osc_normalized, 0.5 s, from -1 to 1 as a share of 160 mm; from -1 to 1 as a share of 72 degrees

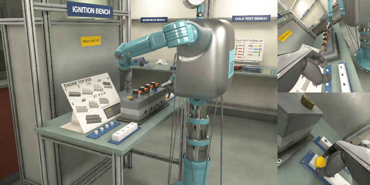R 358 -323 40, 0 0 -100, 100 0 0, 24, tips 15 20 125, 15 75 125, 6 44 74. L 270 397 265, 0 0 -100, -50 87 0, 32, tips 16 -23 124, 24 -70 125, 6 -70 125. Base. Camera -383 1492 572, 46 -85 -25, -88 -47 0

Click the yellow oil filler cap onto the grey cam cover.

[0.000, 0.000, 0.000, 0.000, 0.000, 0.000, 0.88, 0.010, 0.103, -0.028, 0.012, -0.105, -0.026, 0.000, -0.001, -0.019, 0.000, 0.000, 0.000, 0.000, 0.000, 0.000, 0.33, 0.000, 0.000, 0.000, 0.000, 0.000, 0.000, 0.000, 0.000, 0.000, 0.000, 0.000, 0.000]
